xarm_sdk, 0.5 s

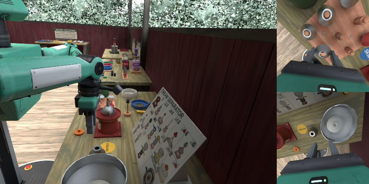R 456 -293 211, 0 -1 -100, -7 -100 1, 41. L 353 321 53, 0 0 -100, 66 -75 0, 55. Base. Camera 532 -791 537, 15 92 -37, 99 -13 6
right.set_servo_cartesian([455.8, -293.1, 210.9, 179.4, -0.2, -4.0])
right.set_gripper_position(316)
left.set_servo_cartesian([352.6, 321.0, 53.3, -179.8, 0.0, 41.1])
left.set_gripper_position(424)
base.move(0.0, 0.0, 0.0)

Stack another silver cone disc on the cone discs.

right.set_servo_cartesian([456.2, -293.2, 210.5, 179.4, -0.2, -4.0])
left.set_servo_cartesian([401.9, 252.2, 115.4, -179.8, 0.0, 41.1])
left.set_gripper_position(401)
